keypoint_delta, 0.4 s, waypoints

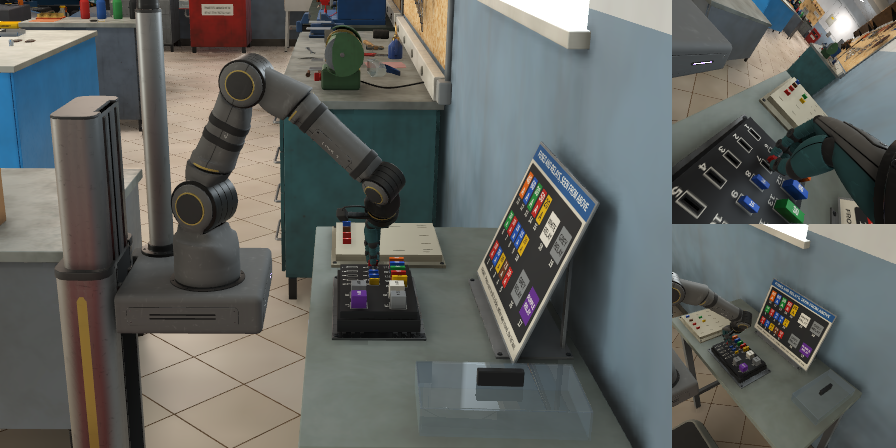R 78 635 1704, 0 100 0, 1 0 100, 0, tips 13 33 105, 21 46 105, 5 46 105. Base. Camera 681, 0 31 95, 100 -1 0

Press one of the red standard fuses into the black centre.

R499503492502500517502499508t502514495i498494498m500493496
